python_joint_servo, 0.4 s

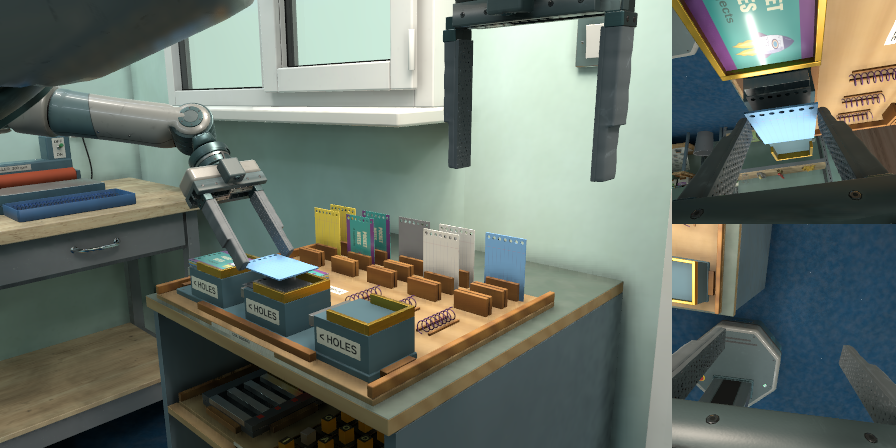R joints 121 46 -107 114 -69 87 -116, 528 -232 290, 0 0 -100, 0 -100 0, 128. L joints 79 62 -91 105 121 -54 117, 562 219 111, 0 -70 -71, 100 -1 1, 74. Torso joints 705. Base. Camera 43 -500 360, 67 71 -23, 72 -69 -3
right.servo_j([2.106, 0.797, -1.864, 1.987, -1.197, 1.518, -2.016])
right.gripper.move(0.128)
left.servo_j([1.380, 1.082, -1.590, 1.826, 2.115, -0.944, 2.034])
left.gripper.move(0.074)
torso.move(0.705)
base.move(0.000, 0.000, 0.000)

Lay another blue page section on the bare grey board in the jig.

left.servo_j([1.369, 1.088, -1.589, 1.822, 2.127, -0.945, 2.026])
left.gripper.move(0.072)
